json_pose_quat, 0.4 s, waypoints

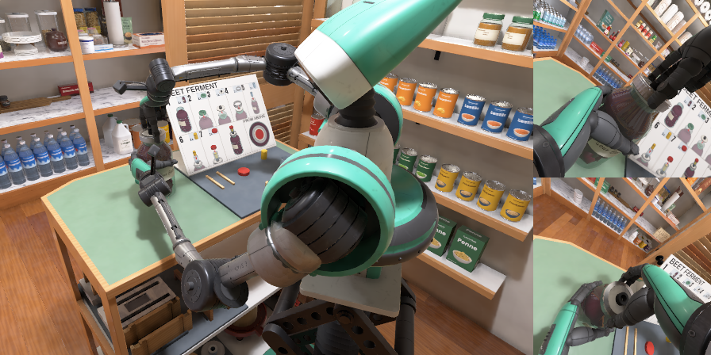R 619 -172 209, 1 0 -100, 78 -62 0, 68, tips 13 0 126, 24 83 125, 6 83 125, -9 41 57, -21 40 52. L 609 -174 123, 8 -98 -18, -100 -8 -2, 96, tips 15 7 124, 20 -112 119, 4 -109 124, -13 -110 119, -28 -107 100. Base. Camera -12 646 652, 27 -82 -51, -94 -34 6
{"right": {"position": [0.619, -0.172, 0.209], "rotation": [0.000, 0.901, 0.434, 0.004], "gripper": 0.068, "thumb": [0.013, 0.000, 0.126], "index": [0.024, 0.083, 0.125], "middle": [0.006, 0.083, 0.125], "ring": [-0.009, 0.041, 0.057], "little": [-0.021, 0.040, 0.052]}, "left": {"position": [0.609, -0.174, 0.123], "rotation": [0.428, 0.563, -0.525, 0.474], "gripper": 0.096, "thumb": [0.015, 0.007, 0.124], "index": [0.020, -0.112, 0.119], "middle": [0.004, -0.109, 0.124], "ring": [-0.013, -0.110, 0.119], "little": [-0.028, -0.107, 0.100]}, "base": [0.000, 0.000, 0.000]}

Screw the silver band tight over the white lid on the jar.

{"right": {"position": [0.619, -0.170, 0.211], "rotation": [-0.001, 0.972, 0.235, 0.002], "gripper": 0.053, "thumb": [0.017, 0.028, 0.126], "index": [0.022, 0.067, 0.123], "middle": [0.006, 0.065, 0.121], "ring": [-0.010, 0.042, 0.057], "little": [-0.022, 0.042, 0.051]}, "left": {"position": [0.610, -0.175, 0.122], "rotation": [0.431, 0.565, -0.523, 0.471], "gripper": 0.087, "thumb": [0.015, -0.021, 0.127], "index": [0.020, -0.105, 0.122], "middle": [0.004, -0.099, 0.125], "ring": [-0.012, -0.106, 0.120], "little": [-0.028, -0.105, 0.102]}}
